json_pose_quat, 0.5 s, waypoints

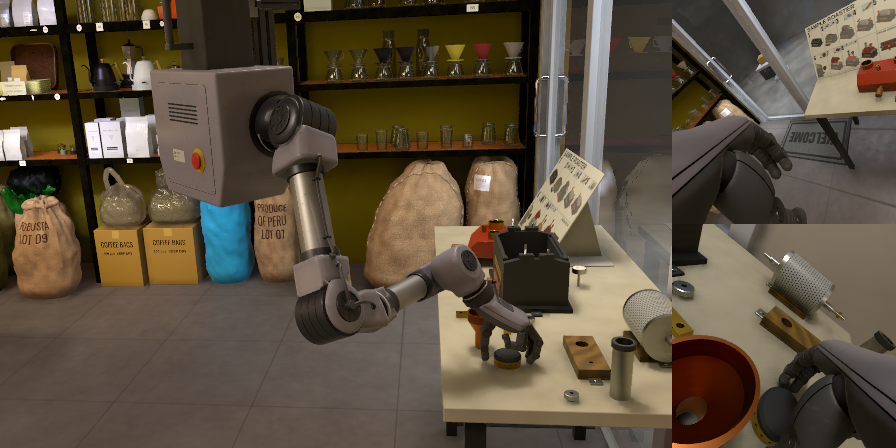R 349 -459 19, 0 0 -100, 69 -72 0, 72, tips 15 4 125, 24 91 125, 5 90 125, -11 40 66, -27 37 59. L 496 410 345, -1 -1 -100, -100 0 1, 40, tips 15 -19 124, 23 -74 125, 5 -75 126, -13 -75 122, -34 -75 109. Base. Camera -672 -1222 662, 59 76 -27, 78 -62 -5
{"right": {"position": [0.349, -0.459, 0.019], "rotation": [0.002, -0.927, -0.375, -0.001], "gripper": 0.072, "thumb": [0.015, 0.004, 0.125], "index": [0.024, 0.091, 0.125], "middle": [0.005, 0.090, 0.125], "ring": [-0.011, 0.040, 0.066], "little": [-0.027, 0.037, 0.059]}, "left": {"position": [0.496, 0.410, 0.345], "rotation": [0.004, 0.706, -0.708, 0.001], "gripper": 0.040, "thumb": [0.015, -0.019, 0.124], "index": [0.023, -0.074, 0.125], "middle": [0.005, -0.075, 0.126], "ring": [-0.013, -0.075, 0.122], "little": [-0.034, -0.075, 0.109]}, "base": [0.000, 0.000, 0.000]}

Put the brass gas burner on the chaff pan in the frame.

{"right": {"rotation": [0.002, -0.927, -0.376, -0.002], "gripper": 0.064, "thumb": [0.015, 0.007, 0.125], "index": [0.023, 0.085, 0.125], "middle": [0.005, 0.085, 0.125], "ring": [-0.011, 0.040, 0.067], "little": [-0.027, 0.037, 0.060]}, "left": {"rotation": [0.005, 0.707, -0.707, 0.001], "index": [0.023, -0.075, 0.125], "ring": [-0.014, -0.075, 0.122]}}
